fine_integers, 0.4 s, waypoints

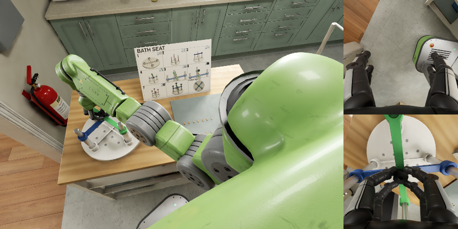R 593 -64 1018, 0 1 -100, 19 -98 -1, 11, tips 18 -14 146, 18 13 145, -18 12 146, -18 -12 146. L 174 461 735, 0 0 -100, 14 -99 0, 126, tips 18 74 147, 18 -74 147, -18 -74 147, -18 74 147. Base. Head -40 57. Camera 87 -44 1638, 41 -35 -84, -64 -76 0
59323,-6435,101759,-31221,-2966,34,1123,1830,-1423,14562,1842,1300,14549,-1842,1203,14594,-1842,-1203,14591,17387,46076,73519,-31330,-2133,44,12610,1842,7398,14659,1842,-7405,14655,-1842,-7405,14655,-1842,7404,14656,0,0,0,-6998,10007

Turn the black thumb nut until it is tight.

59287,-6374,101690,-31056,4479,27,10,1822,-709,14309,1842,154,14201,-1842,0,14102,-1842,-51,14140,17385,46101,73501,-31319,-2133,25,12610,1842,7400,14657,1842,-7408,14653,-1842,-7408,14653,-1842,7407,14654,6,9,3,-6996,10007
